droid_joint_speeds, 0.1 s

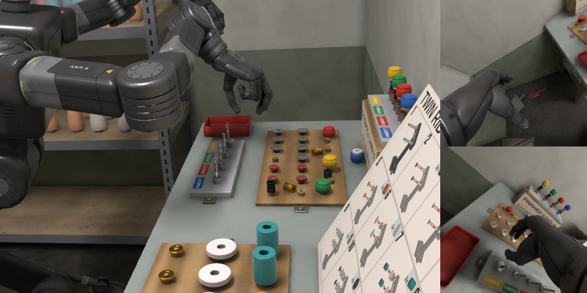R joints 95 37 -77 113 -129 98 -97, 535 -131 96, 3 -1 -100, 97 -24 3, 34, tips 15 22 124, 24 71 125, 6 71 125, -10 40 66, -22 39 60. L joints 96 61 -55 122 73 -98 55, 468 253 196, 0 0 -100, -100 0 0, 96, tips 15 12 123, 21 -106 124, 4 -106 125, -13 -107 122, -28 -104 102. Torso joints 177. Base. Camera 362 -1309 508, 8 92 -39, 99 -12 -7

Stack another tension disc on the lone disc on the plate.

[-0.07, -0.34, -0.15, -0.85, -0.22, -0.53, -0.40, 0.64, 0.000, 0.000, 0.000, 0.000, 0.000, 0.000, 0.000, 0.000, 0.000, 0.000, 0.000, 0.000, 0.000, 0.000, 0.000, 0.00, 0.00, 0.00, 0.01, 0.00, 0.00, 0.00, 0.00, 0.000, 0.000, 0.000, 0.000, 0.000, 0.000, 0.000, 0.000, 0.000, 0.000, 0.000, 0.000, 0.000, 0.000, 0.000, 0.000, 0.000, 0.000, 0.00]
